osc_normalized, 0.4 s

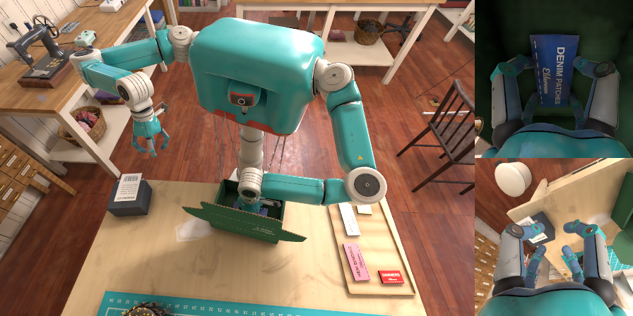R 403 -186 1124, 17 0 -98, 69 71 12, 43, tips 0 -28 123, 28 0 123, 0 28 123, -28 0 123. L 384 160 915, -1 0 -100, 55 84 0, 77, tips 0 45 123, 44 0 123, 0 -45 123, -44 0 123. Base. Camera 674 272 1683, -52 -27 -81, -44 90 -2

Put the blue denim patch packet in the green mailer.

[0.000, 0.000, 0.000, 0.000, 0.000, 0.000, 0.32, 0.000, 0.000, 0.000, 0.000, 0.000, 0.000, 0.000, 0.000, 0.000, 0.000, 0.000, 0.000, 0.000, 0.000, 0.000, 0.000, 0.000, 0.000, -0.24, 0.000, 0.086, 0.009, 0.135, -0.025, 0.025, 0.000, -0.137, 0.019, -0.136, -0.025, 0.024, 0.000, 0.000, 0.000]
